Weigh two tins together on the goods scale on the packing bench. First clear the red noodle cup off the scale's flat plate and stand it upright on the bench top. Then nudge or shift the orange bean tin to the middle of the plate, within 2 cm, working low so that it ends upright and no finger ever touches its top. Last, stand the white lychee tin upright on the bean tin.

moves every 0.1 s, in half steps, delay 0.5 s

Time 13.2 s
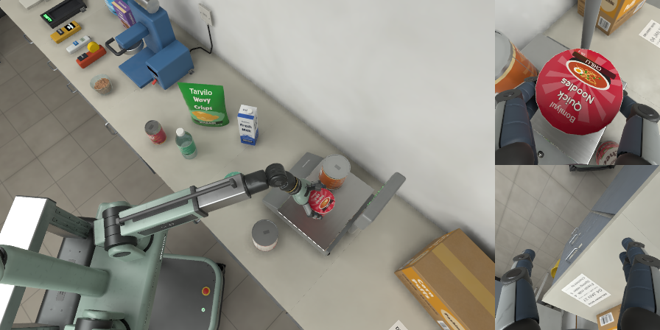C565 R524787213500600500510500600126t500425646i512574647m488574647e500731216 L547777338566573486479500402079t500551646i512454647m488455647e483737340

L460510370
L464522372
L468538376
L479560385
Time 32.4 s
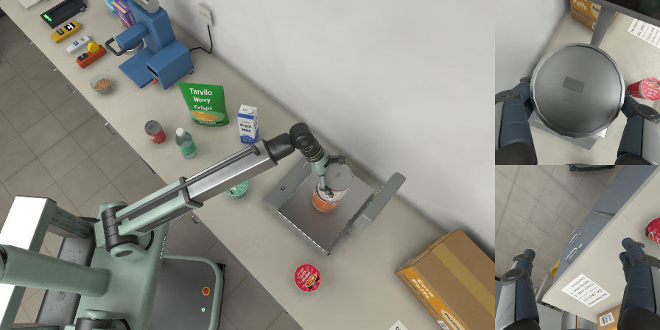C565 R524787213500600500510500600126t500425646i512574647m488574647e500731216 L557753351552582477461500408091t500555646i512448647m488446647e502712357

L499492501
hold
hold
hold
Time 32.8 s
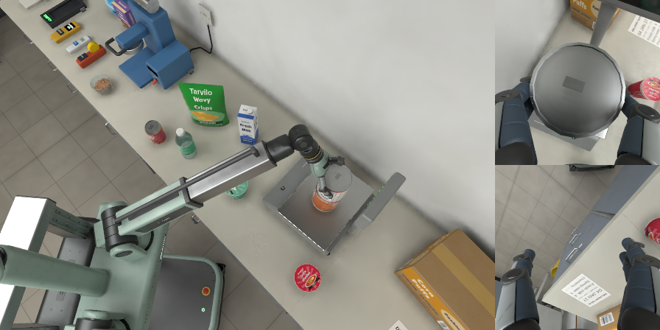C565 R524787213500600500510500600126t500425646i512574647m488574647e499731216 L557754350553582477460500408091t500555646i512448647m488446647e502713357

Lt500475499i500520499m500520500
L497496500t500488500i500509500m500510500
L496494501t500501500i500499500m500499500
L496492501t500502500i500497500m500497500
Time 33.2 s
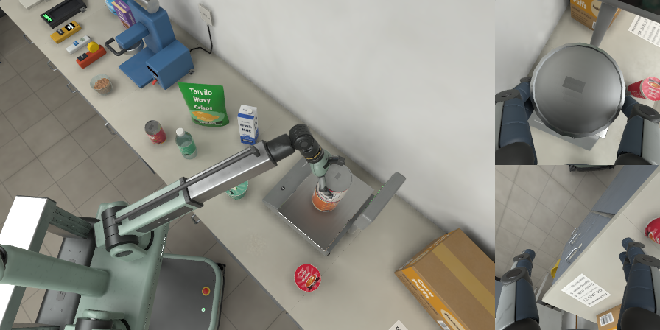C565 R524787213500600500510500600126t500425646i512574647m488574647e500731216 L557754351552582477461500408091t500555646i512448647m488446647e502712357

L491488502t500504500i500495500m500495500
L484476506t500512500i500488500m500488500
L474462510t500519498i500487500m500487500
L461438516t500514500i500487500m500489500
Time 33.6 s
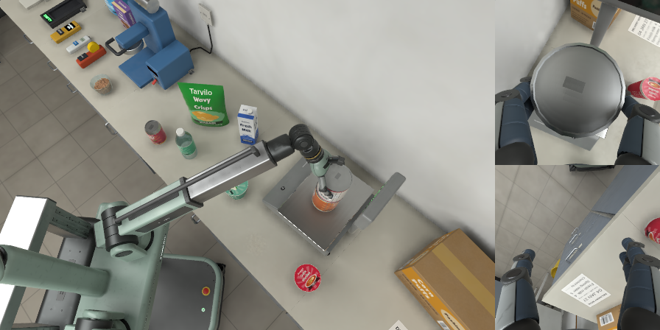C565 R524787213500600500510500600126t500425646i512574647m488574647e500731216 L557754351552582477461500408093t500557646i512447647m488446647e502712357

L448416520t500506500i500491500m500493500
L441400523i500495500m500496500
L441392523i500498499
L446396521t500499500
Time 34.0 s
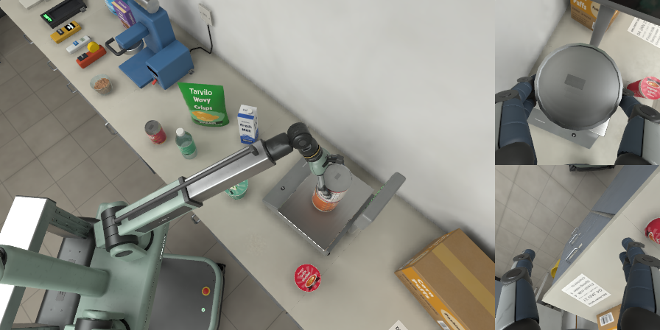C565 R524787213500600500510500600126t500425646i512574647m488574647e500731216 L555752351553582477461500408109t500565646i512440647m488438647e501711357

L454404517t500499500
L464422513
L472442511
L484466506
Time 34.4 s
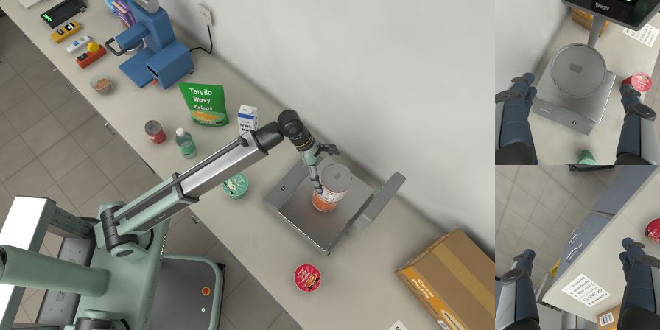C565 R524787213500600500510500600126t500425646i512574647m488574647e500731216 L546736355553582477461500408126t500574646i512428647m488428647e493697361

hold
hold
hold
hold
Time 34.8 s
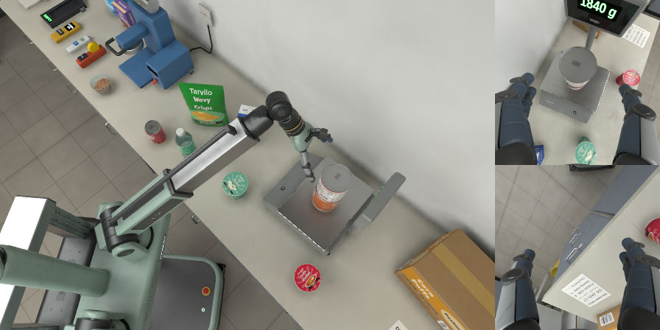C565 R524787213500600500510500600126t500425646i512574647m488574647e500731216 L539722358552582477461500408126t500573646i512428646m488428647e487685363

hold
L501500499
hold
L501500499
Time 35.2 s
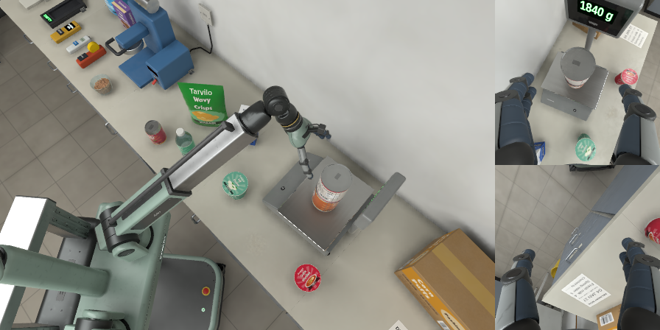C565 R524787213500600500510500600126t500425646i512574647m488574647e500731216 L538720359552582477461500408126t500573646i512428646m488428647e487684364

hold
hold
hold
hold
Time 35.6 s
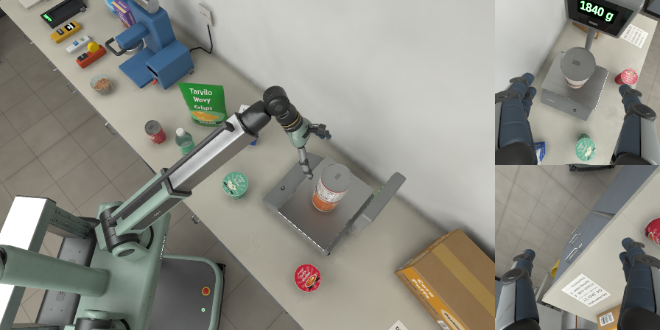C565 R524787213500600500510500600126t500425646i512574647m488574647e500731216 L538721359552582477461500408126t500573646i512428646m488428647e487684364

hold
hold
hold
hold
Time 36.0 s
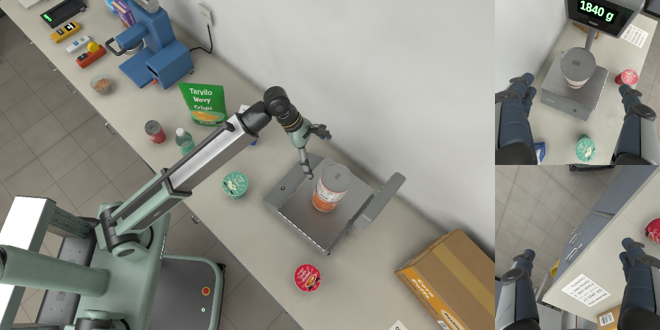C565 R524787213500600500510500600126t500425646i512574647m488574647e500731216 L538721359552582477461500408126t500573646i512428646m488428647e487684364

hold
hold
hold
hold
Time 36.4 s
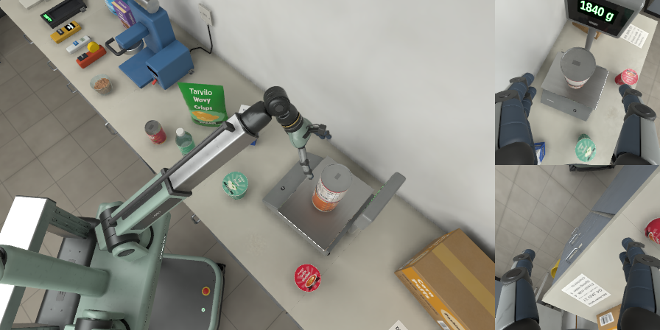C565 R524787213500600500510500600126t500425646i512574647m488574647e500731216 L538721359552582477461500408126t500573646i512428646m488428647e487684364

hold
hold
hold
hold
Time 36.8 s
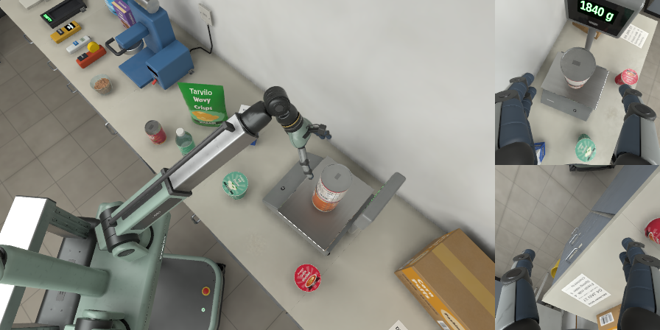C565 R524787213500600500510500600126t500425646i512574647m488574647e500731216 L538721359552582477461500408126t500573646i512428646m488428647e487684364

hold
hold
hold
hold
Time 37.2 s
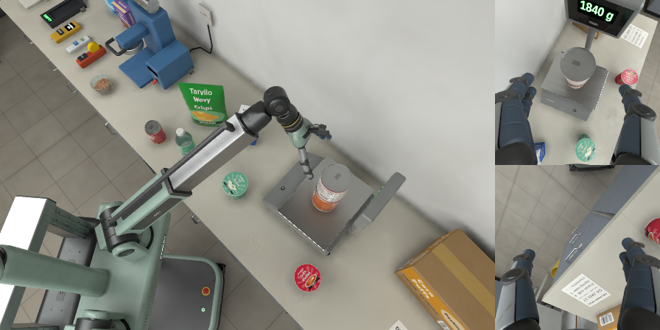C565 R524787213500600500510500600126t500425646i512574647m488574647e500731216 L538721359552582477461500408126t500573646i512428646m488428647e487684364

done
